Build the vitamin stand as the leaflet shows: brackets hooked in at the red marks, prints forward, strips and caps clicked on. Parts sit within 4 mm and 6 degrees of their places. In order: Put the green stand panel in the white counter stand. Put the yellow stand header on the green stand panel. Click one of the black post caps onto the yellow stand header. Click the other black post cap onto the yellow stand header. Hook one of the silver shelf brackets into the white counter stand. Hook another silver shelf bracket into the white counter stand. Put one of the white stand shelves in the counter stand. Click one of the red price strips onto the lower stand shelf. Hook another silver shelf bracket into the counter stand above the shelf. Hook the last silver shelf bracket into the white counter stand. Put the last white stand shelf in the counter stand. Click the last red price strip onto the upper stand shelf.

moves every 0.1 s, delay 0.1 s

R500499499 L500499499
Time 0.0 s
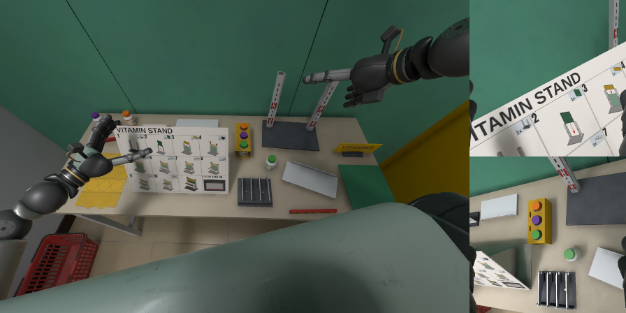C557 R567576352468573561592538503126t500425645i523574647m500574647r477574647e644554272 L421609336553507585580528448126t500576645i523426647m500426647r477426647e388613200

R504503499501500500500t500503500i500496500m500496500r500496500
R511508499502500500500t500507500i500493500m500493500r500493500
R520517501503500501500t500510500i500491500m500491500r500491500
R529526503504499501500t500510500i500490500m500490500r500490500e502537464
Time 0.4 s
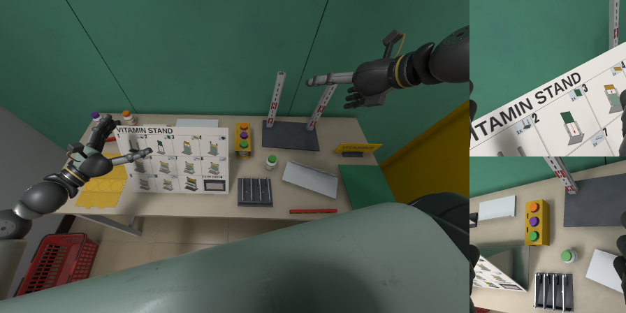C557 R570579352468572562592538504120t500430645i523568647m500568647r477568647e644557270 L421609336553507585580528448126t500576645i523426647m500426647r477426647e388613200

R532535505505499502500t500509499i500490499m500490499r500490499e498539457
R528540506506500502500t500507499i500489499m500489499r500489499e494539457
R517543509506501503500t500506500i500490500m500490500r500490500e490539466
R505545511505501504500t500506500i500490500m500490500r500490500e488534477 L499500499
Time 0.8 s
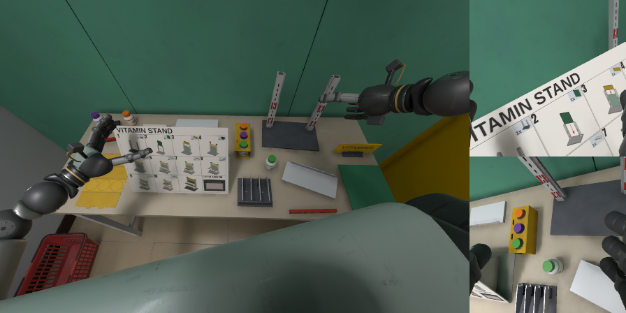C557 R582595356465566567591541508097t500440645i523555646m500555646r477555646e643574253 L421609336553508585580528448126t500576645i523426647m500426647r477426647e387613200

R492544513504501505500t500507500i500489500m500489500r500489500
R482540515503501505500t500509500i500488500m500488500r500488500
R475537516501501503500t500510500i500488500m500488500r500488500
R470532518500502502500t500510500i500488500m500488500r500488500
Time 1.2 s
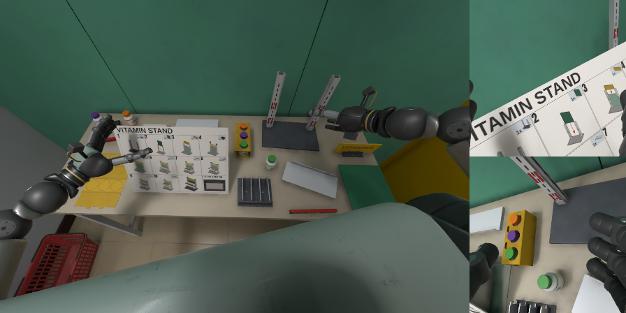C557 R578614362462560570588547509077t500447645i523542647m500542647r477542647e639586247 L421609337553508585580528448126t500576645i523426647m500426647r477426647e388613200

R470526519499503500500t500510500i500495500m500495500r500495500
R475519520498504497500t500510500i500495500m500495500r500495500
R481515520498504495500t500509500
R491509518498504493500t500510499i500497500m500497500r500497500e500477542
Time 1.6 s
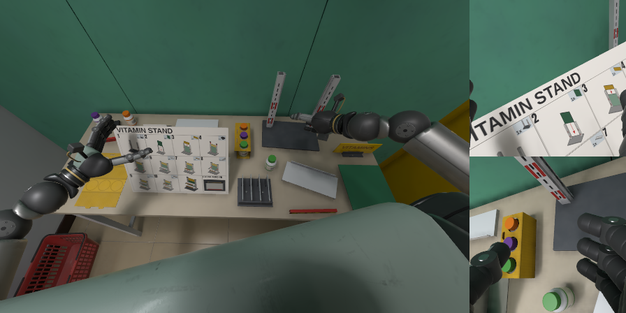C557 R566625372466562570589545504057t500458645i523533647m500533647r477533647e640582261 L421609336553508585580528448126t500576645i523426647m500426647r477426647e388613200

R502504517498505491500t500503499i500497500m500497500r500497500e495491534
R506502515497504491500i500499500m500499500r500499500e489510527
R507500512497503492500t500502500e487518521
R508499509498503492500t500505500i500498500m500498500r500498500e489513517
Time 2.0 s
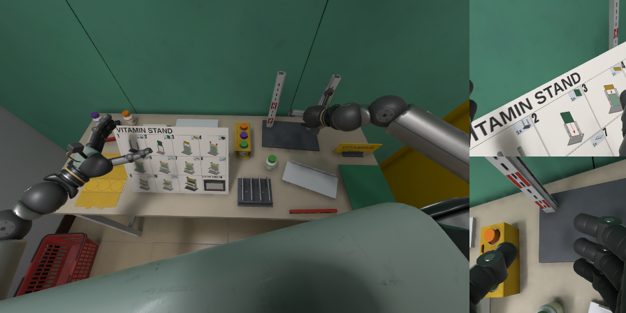C557 R566628379478569569594534497050t500463645i523531647m500531647r477531647e638578276 L421609336553507585580528448126t500576645i523426647m500426647r477426647e388613200

R506498505499502495500t500517497i500492498m500492498r500492498e494505511
Rt500501500i500501500m500501500r500501500
Rt500500501i500502500m500502500r500502500
Rt500495501i500504501m500504501r500504501
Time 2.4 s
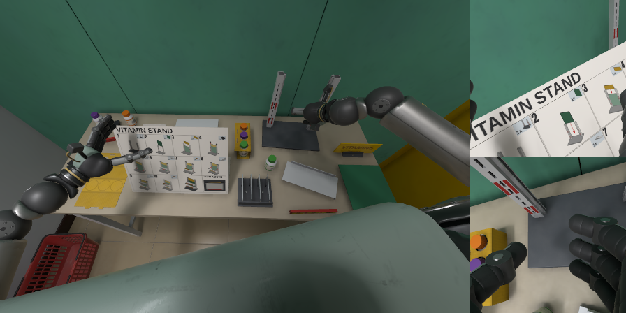C557 R567627381483571569596528494039t500471644i523528646m500528646r477528646e636581280 L421609336553507585580528448126t500576645i523426647m500426647r477426647e388613200

hold
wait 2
R500499498
hold
hold
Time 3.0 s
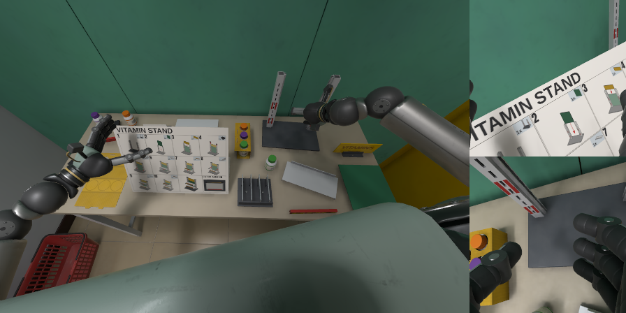C557 R567627381483571569596528494045t500467645i523530647m500530647r477530647e636581280 L421609336553507585580528448126t500576645i523426647m500426647r477426647e388613200

hold
R500495499e499498502 L500496499e500497501
R500488499e499490502 L500489499e500489501
R500481499e499483501 L500481499e500482501
R500477498e499480501 L500477498e500479501
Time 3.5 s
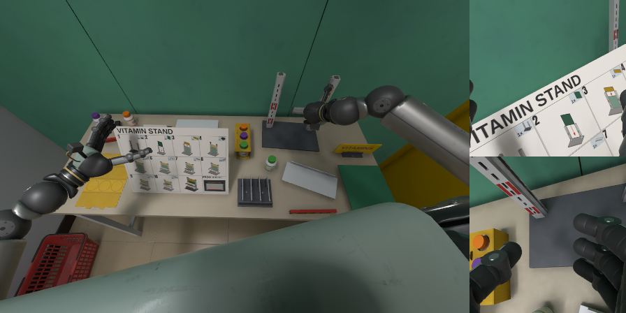C557 R567627381483571569596528494045t500467645i523530647m500530647r477530647e636581280 L421609336553507585580528448126t500576645i523426647m500426647r477426647e388613200

R500479498e499481501 L500480498e500480501
R500485499e499486501 L500485499e500484501
L500493499
hold
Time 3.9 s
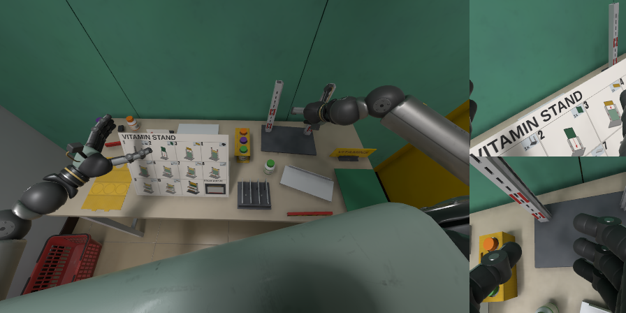C557 R567627381483571569596528494045t500467645i523530647m500530647r477530647e636581280 L421609336553507585580528448126t500576645i523426647m500426647r477426647e388613200

hold
hold
R500498498
B499499499
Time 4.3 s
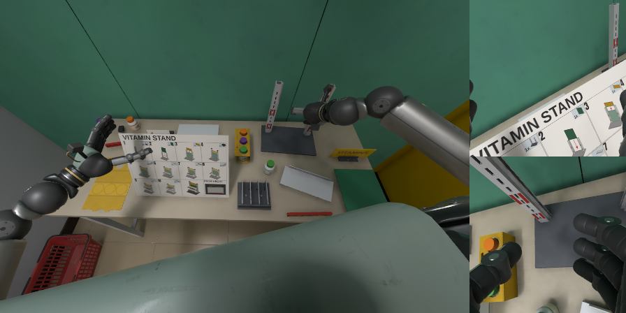C557 R567627381483571569596528494045t500467645i523530647m500530647r477530647e636581280 L421609336553507585580528448126t500576645i523426647m500426647r477426647e388613200

B493494491
B481485478
B469476465
B461470456
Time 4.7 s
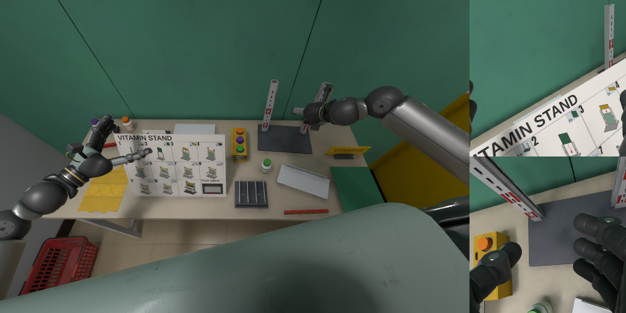C557 R568627380484571568596528494045t500467645i523530647m500530647r477530647e639581278 L422610335553507585581527447126t500576645i523426647m500426647r477426647e391612197

B456466449
B456466449
B461470455
B469476464
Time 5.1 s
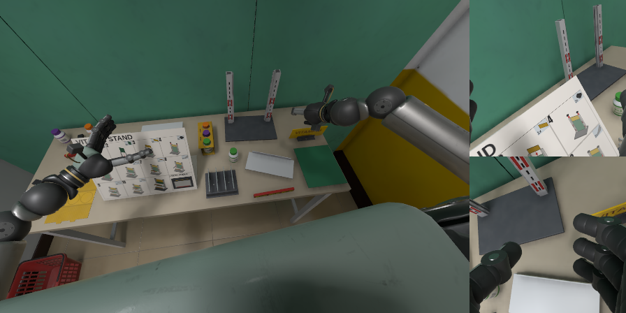C557 R567627381483570569596529494045t500467645i523530647m500530647r477530647e634580280 L421608336553507585580528448126t500576645i523426647m500426647r477426647e386613200

B481485477
B492494490
hold
hold
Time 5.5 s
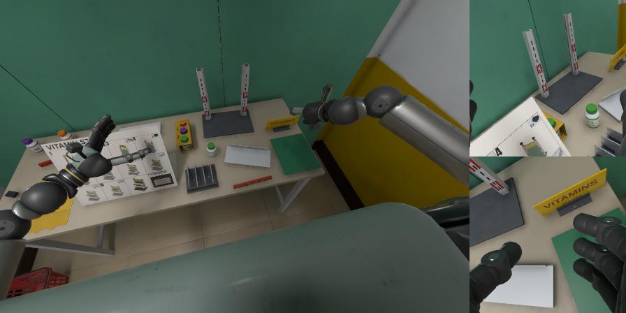C557 R566627382483570569596529495045t500467645i523530647m500530647r477530647e633582282 L420609337552507585580528448126t500576645i523426647m500426647r477426647e386613201

hold
hold
hold
hold
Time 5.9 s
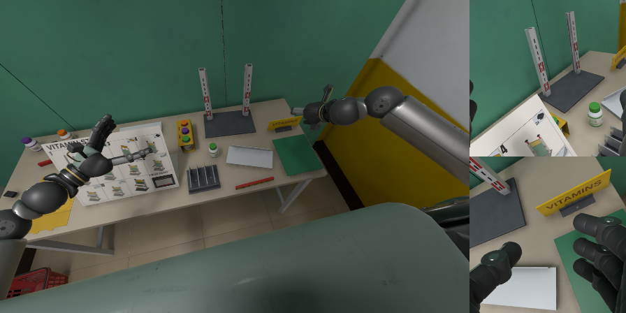C557 R568627381483571569596528494045t500467645i523530647m500530647r477530647e636581280 L421609336553508585580528447126t500576645i523426647m500426647r477426647e388612199

hold
hold
hold
R500498499500502502500 L507503501499501501500t500498500i500502500m500502500r500502500
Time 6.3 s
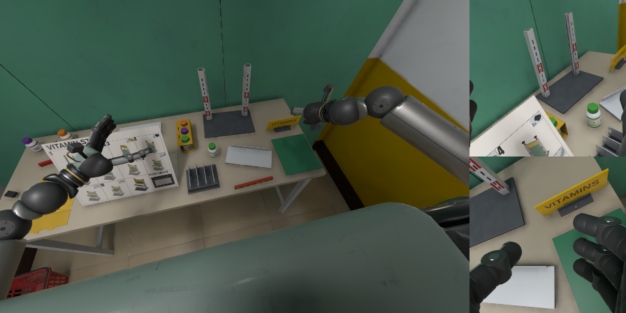C557 R567627381483571569596528494045t500467645i523530647m500530647r477530647e635581280 L421609336553507585580528448126t500576645i523426647m500426647r477426647e387613200

R501495499499505505500 L517507503497502501500t500495500i500505500m500505500r500505500
R501493500498509509500 L529513507495504502500t500492500i500508500m500508500r500508500
R500492502497512511500 L538519511494506503500t500490500i500510500m500510500r500510500
R499492503497513512500 L541521513493506504500t500490500i500510500m500510500r500510500
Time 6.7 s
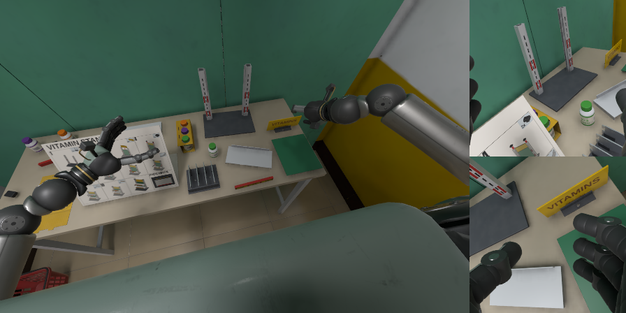C557 R567626382483571569592536486045t500467645i523530647m500530647r477530647e635581281 L428613338555512582578527444121t500571645i523431647m500431647r477431647e387614204

R499491503498514513500 L542522513492506504500t500492500i500511500m500511500r500511500
R500491502498513513500 L541521511493506504500t500493500i500511500m500511500r500511500
R500491501497513513500 L542521510493507504500t500494500i500511500m500511500r500511500
R500491501497513513500 L542521511493507505500t500493500i500511500m500511500r500511500
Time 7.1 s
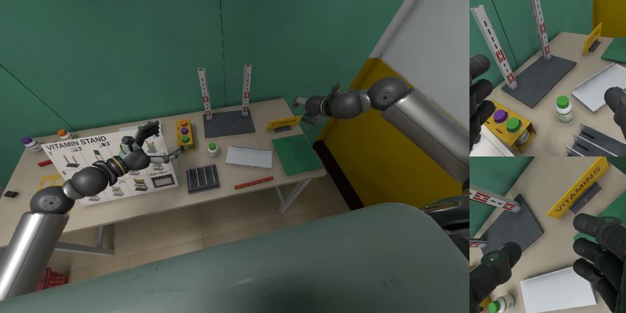C557 R567622383483570569579551467045t500467645i523530647m500530647r477530647e634584282 L447623344562524575571525434098t500560646i523445647m500445647r477445647e389618217

R500490502497514513500 L543521513493506505500t500493500i500511500m500511500r500511500
R500491502497513512500 L542521513493506505500t500492499i500511500m500511500r500511500
R500491502497513512500 L541521512493506505500t500491499i500512500m500512500r500512500
R500493502497513513500 L541520511493506505500t500490500i500512500m500512500r500512500
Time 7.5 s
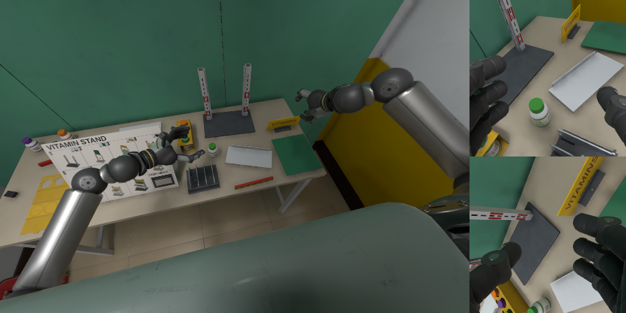C557 R567619384483571569559563450045t500467645i523530647m500530647r477530647e632585285 L466633350567536565562522425077t500553646i523458647m500458647r477458647e395623233

R499495502498513513500 L542521511493506505500t500490500i500512500m500512500r500512500
R499499501498513512500 L541520512494506506500t500490500i500512500m500512500r500512500
R500503501497513512500 L541520512494507506500t500490500i500512500m500512500r500512500
R499506502497514513500 L542521512494506506500t500489500i500506500m500506500r500506500
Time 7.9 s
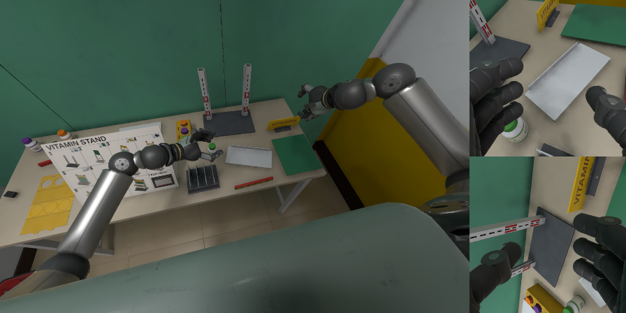C557 R567617386483571569535570437045t500467645i523530647m500530647r477530647e630587286 L485643355569548554553519417053t500543645i523472647m500472647r477472647e404625249

R499508502497514513500e492515500 L542521512494506506500t500489500i500506500m500506500r500506500
R499508501498513513500 L542521512494506506500t500488500
R499507501498513512500 L542521512494506506500t500488500
R499506501497513512500 L542521512495506506500t500496499i500503499m500503499r500503499
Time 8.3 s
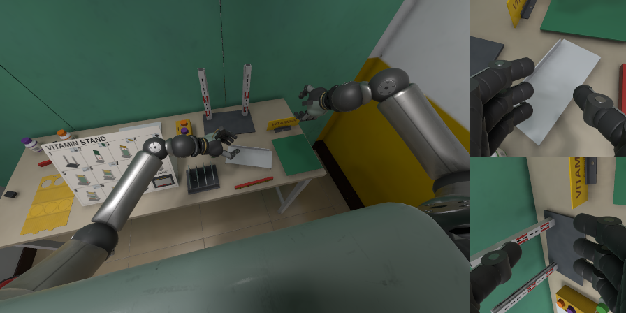C557 R567621387483571569507570429045t500467645i523530647m500530647r477530647e627592285 L504653361569558543543515411032t500531645i523480647m500480647r477480647e417623265

R499507502497513513500 L541520512495506506500t500485495i500509497m500509497r500509497
R499507502497514513500 L542521512495506507500t500497500i500501500m500501500r500501500
R499507501497514513500 L541520511495506507500t500497501i500498501m500498501r500498501
R499506502498513512500 L530515508496504505500t500494499i500501500m500501500r500501500
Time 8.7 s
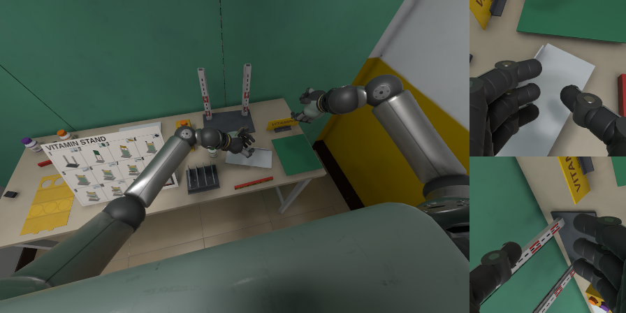C557 R567624388483571568478565427045t500467645i523530647m500530647r477530647e625597285 L523663366567568531532511406015t500519643i523486645m500486645r477486645e434617281

R498507501498513512500 L519509505498503503500t500499500i500498500m500498500r500498500
R498506501498513513500 L509504501i500498500m500498500r500498500
R498506501497513512500 L501499499500500501500t500502501
R498507501497513512500e489514500 L498499498
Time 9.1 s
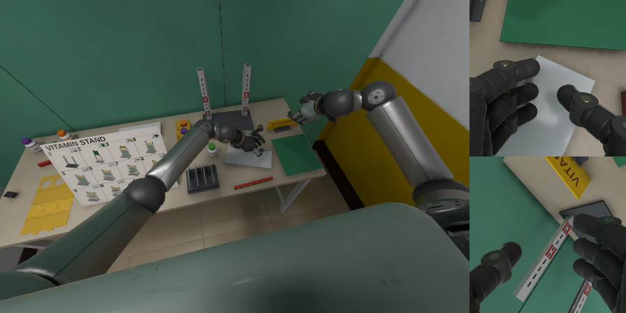C557 R567628390483570569452555432045t500467645i523530647m500530647r477530647e621601283 L532668369564572524527509404017t500518644i523483646m500483646r477483646e445610288

R498507502497513512500e489514499 Lt500501501
R500508502497513513500e489512498
R500506502498513513500
R499507501498514513500
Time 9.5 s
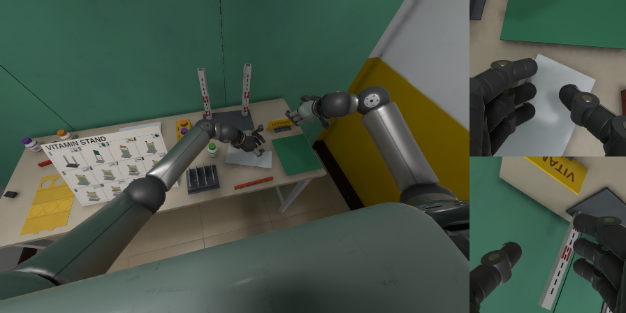C557 R567631391483571568430540441045t500467645i523530647m500530647r477530647e618607283 L532668369564573525527509404020t500520645i523482646m500482646r477482646e445610288

R499507501497514512500
R499506502497513512500
R498506502498513513500
R499507502498513513500
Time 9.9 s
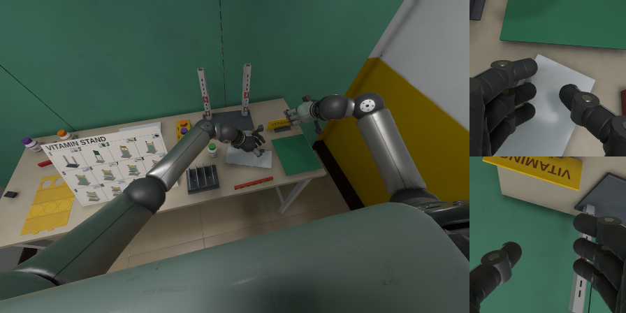C557 R567635393483571569413522456045t500467645i523530647m500530647r477530647e613612282 L532669369564573525527509404020t500520645i523482646m500482646r477482646e445610288

R499507501497513512500
R499506501497513512500
R499507502497513512500
R499507502497514513500
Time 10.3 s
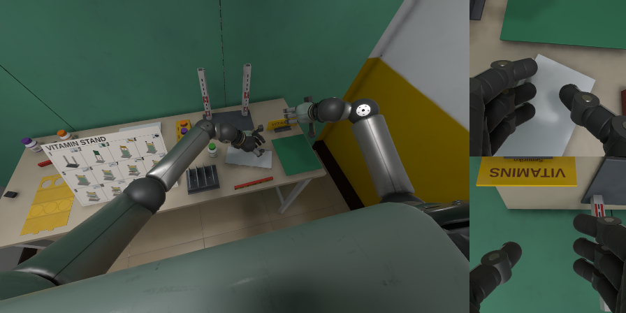C557 R567639394483571569403502474045t500467645i523530647m500530647r477530647e609616280 L532669369564573525527509404020t500520645i523482646m500482646r477482646e445610288

R499505502498513512500
R499504500499508507500
hold
hold
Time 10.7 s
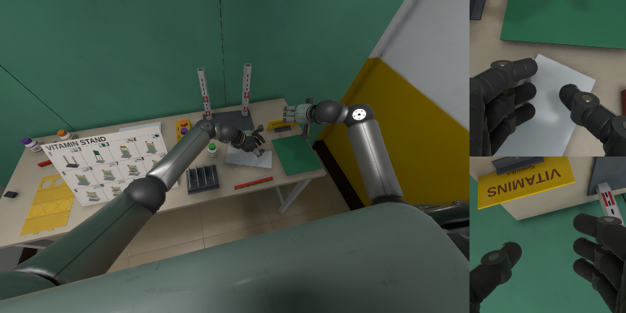C557 R567642395483571569401485491045t500467645i523530647m500530647r477530647e604620279 L532669369564573525527509404020t500520645i523482646m500482646r477482646e445610288

hold
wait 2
R498498498 L499498498
hold
hold
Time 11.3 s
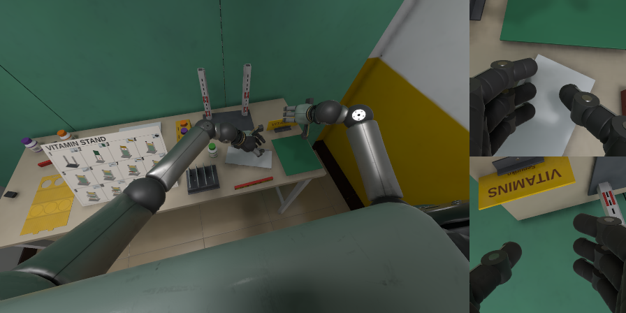C557 R567642395484571569401485491045t500467645i523530647m500530647r477530647e604620279 L532668369564573525527509404020t500520645i523482646m500482646r477482646e445610288

L499498498
hold
R499499499500501501500
R499502500499505505500
R499505501498511510500e486509501
R499506502497513513500e483511500
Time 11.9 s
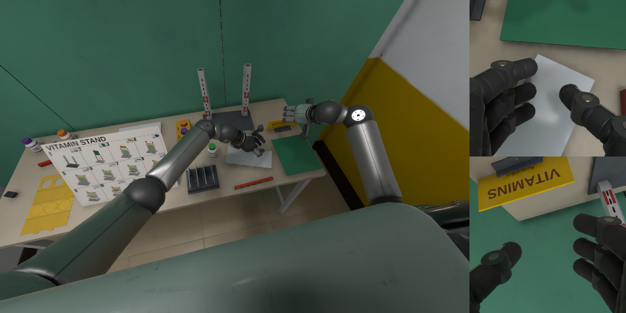C557 R566642395483571569402482495045t500467645i523530647m500530647r477530647e603620279 L532668369564573525527509404020t500520645i523482646m500482646r477482646e445610288

R499507502497513513500
R499506502497514512500
R499507501497514512500
R499506502498513513500
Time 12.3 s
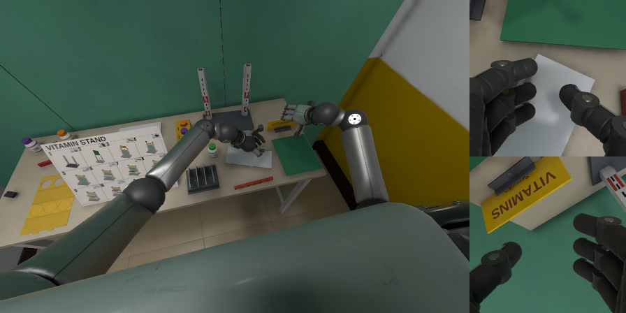C557 R567646397484571568408464516045t500467645i523530647m500530647r477530647e596625278 L532668369564573525527509404020t500520645i523482646m500482646r477482646e445610288

R499507502498513513500
R499507501497513513500
R499506502497513512500
R499506502497514512500
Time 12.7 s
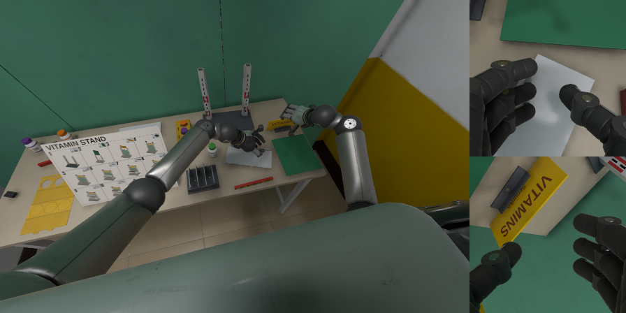C557 R567649398483571569422447535045t500467645i523530647m500530647r477530647e590628277 L532668369564573525527509404020t500520645i523482646m500482646r477482646e445610288

R499507502498514512500
R499507502498513512500
R499507501497513513500 L499499498
R499506502497514513500
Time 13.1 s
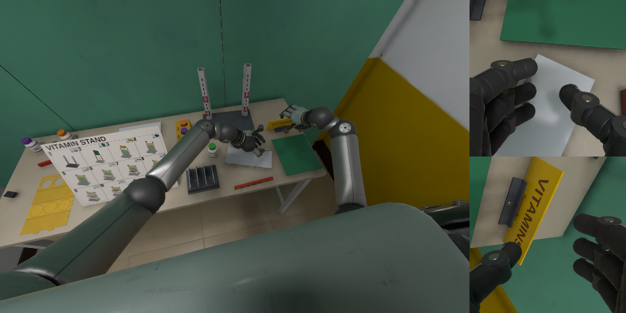C557 R567653400484571569443436552045t500467645i523530647m500530647r477530647e584630277 L532668369564573525527509404020t500520645i523482646m500482646r477482646e445610288

R499507502497514512500
R499506502498513512500
R499506502498513512500
R499507502497513513500
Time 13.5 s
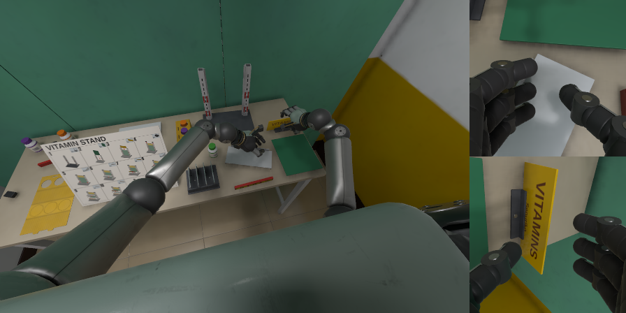C557 R567657401484571569468430564045t500467645i523530647m500530647r477530647e577632277 L532668369564573525527509404020t500520645i523482646m500482646r477482646e445610288

R499506502497513513500
R499506502497514512500
R499507501498513512500
R499507501498513512500
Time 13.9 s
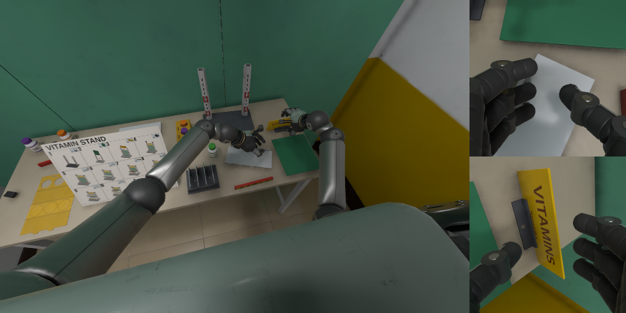C557 R566660403484571569496430571045t500467645i523530647m500530647r477530647e570633277 L532668369564573525527509404020t500520645i523482646m500482646r477482646e445610288

R499507502497514513500
R499506502497514512500
R499506502497513512500
R499506502497513512500
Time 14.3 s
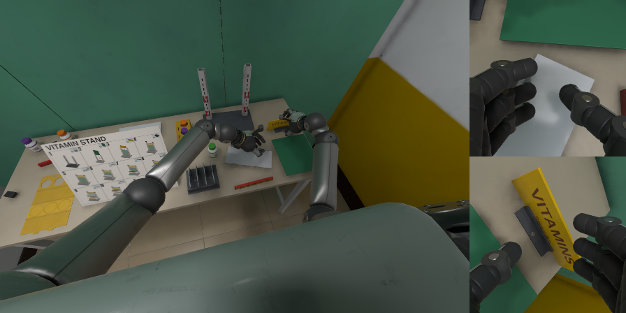C557 R567664404484571569524435572045t500467645i523530647m500530647r477530647e564634278 L532668369564573525527509404020t500520645i523482646m500482646r477482646e445610288

R500506502498513512500
R499506502498513513500
R499506502497514513500
R499507502497514512500
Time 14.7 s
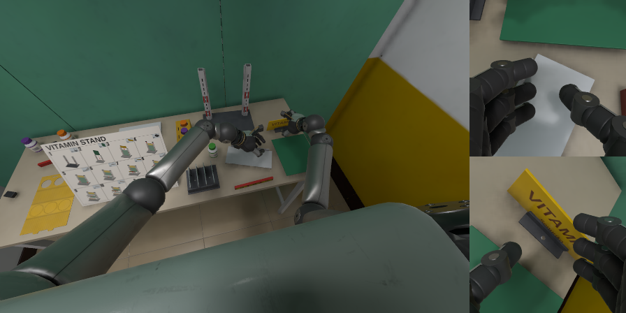C557 R567667406483571569550446568045t500467645i523530647m500530647r477530647e557633279 L532668369564573525527509404020t500520645i523482646m500482646r477482646e445610288

R499507502497513512500
R499506502498513512500
R499506502497514513500
R499506502497514513500
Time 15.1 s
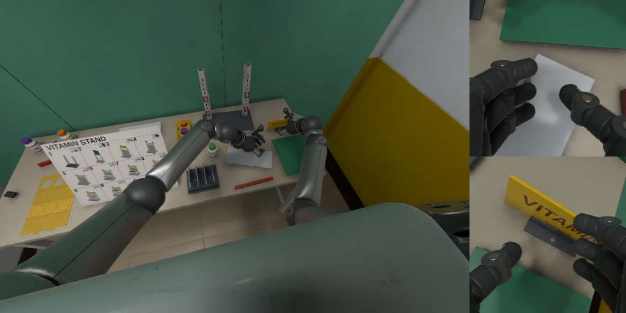C557 R566671407484571569572461557045t500467645i523530647m500530647r477530647e552632281 L532668369564573525527509404020t500520645i523482646m500482646r477482646e445610288

R499506502497513512500
R500507501497513512500
R499506502498513512500
R499506502498514512500
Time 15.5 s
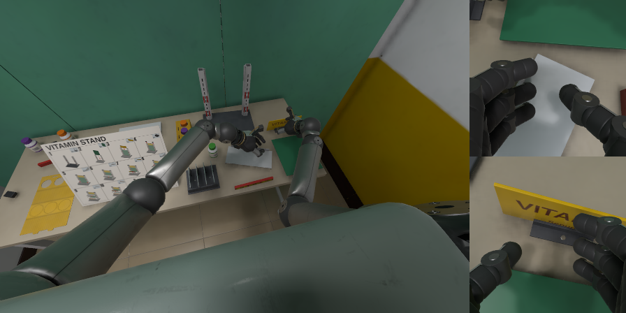C557 R566675408484571569588480542045t500467645i523530647m500530647r477530647e546631284 L533668369564573525527509404020t500520645i523482646m500482646r477482646e445610288

R500506502497513512500
R499504501498510509500
R499502500499506506500
R499500500499503503500
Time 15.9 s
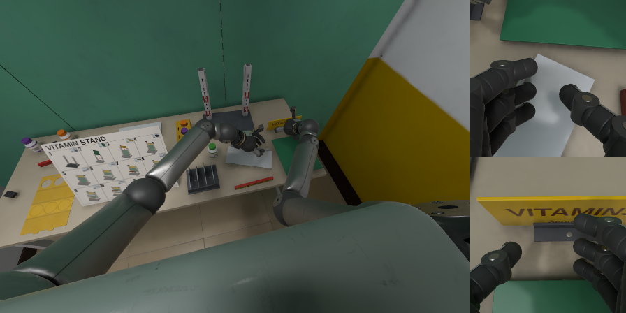C557 R566678410484571569597497526045t500467645i523530647m500530647r477530647e542629286 L533668369564573525527509404020t500520645i523482646m500482646r477482646e445610288

R500499499
hold
hold
R499505499
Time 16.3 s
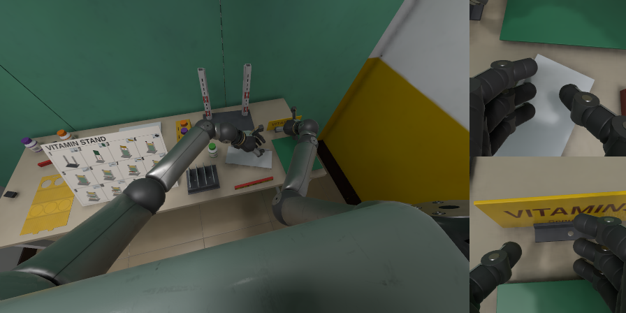C557 R566678410484571569597500523045t500467645i523530647m500530647r477530647e542628287 L533668369564573525527509404020t500520645i523482646m500482646r477482646e445610288

R498511499501501500500
R499515499
R499516499
R500515498
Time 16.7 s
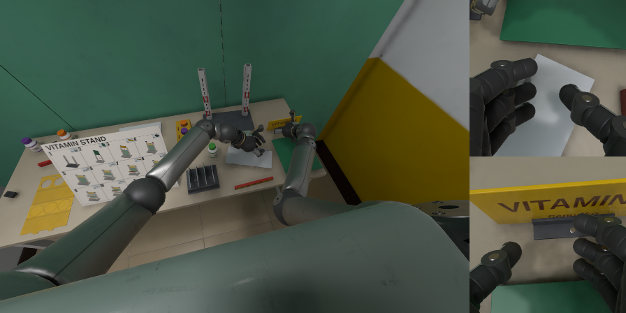C557 R566684410484571569598500522045t500467645i523530647m500530647r477530647e543629287 L533668369564573525527509404020t500520645i523482646m500482646r477482646e445610288

R500512497
R501507493
R502502489
R502500482
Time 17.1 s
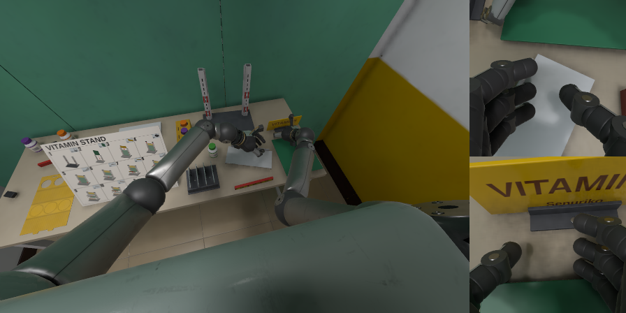C557 R567689408484570569598500522045t500467645i523530647m500530647r477530647e544629286 L533668369564573525527509404020t500520645i523482646m500482646r477482646e445610288

R503499478
R504499477r500501500
R505499476e498506484
R504499476e503507481
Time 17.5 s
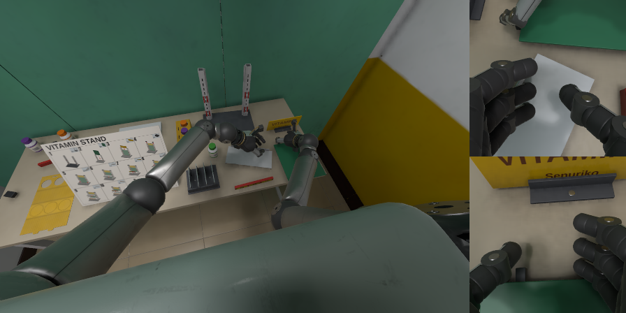C557 R569689399485571569598500522045t500467645i523530647m500530647r477531647e541631280 L533668369564573525527509404020t500520645i523482646m500482646r477482646e445610288

R504499477e507507481
R503497482e506506485
R502495487e504504490
R499488494e501501497
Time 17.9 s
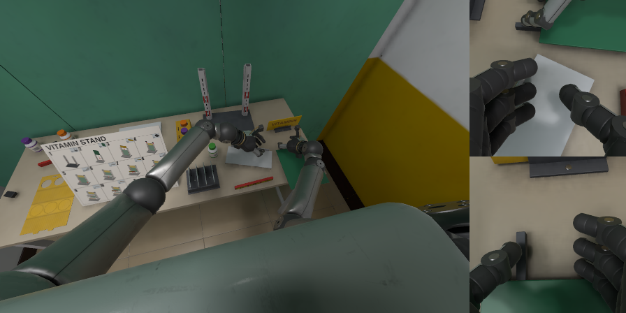C557 R571688391485571569598500522045t500467645i523530647m500530647r477531647e542634272 L533668369564573525527509404020t500520645i523482646m500482646r477482646e445610288

R499481499e499499502
R498479501e503500502
R499483500e509502499
R500491499e508502499
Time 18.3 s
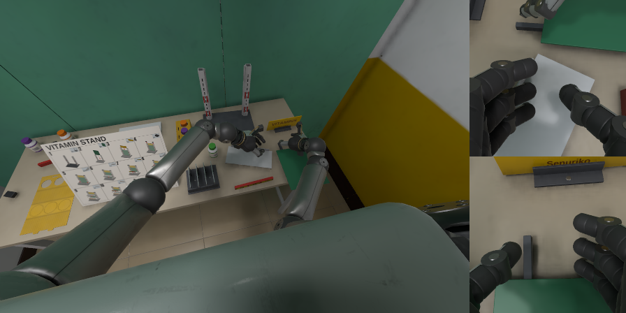C557 R571681390485571569598500522045t500467645i523530647m500530647r477531647e543634270 L533668369564573525527509404020t500520645i523482646m500482646r477482646e446610288

hold
hold
hold
R501498494502497499500t500503500i500496500m500496500r500496500
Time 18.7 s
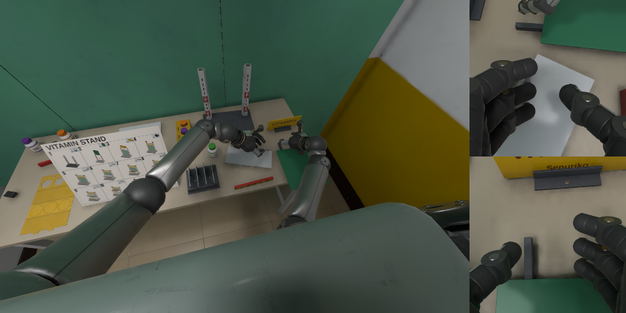C557 R570680391484570569598500522045t500467645i523530647m500530647r477531647e544635269 L533668369564573525527509404020t500520645i523482646m500482646r477482646e445610288

R502498488504494497500t500505500i500495500m500495500r500495500
R504499481506491495500i500495500m500495500r500495500
R505499476508488494500t500505500i500495500m500495500r500495500
R506500473509487493500t500505500r500495500
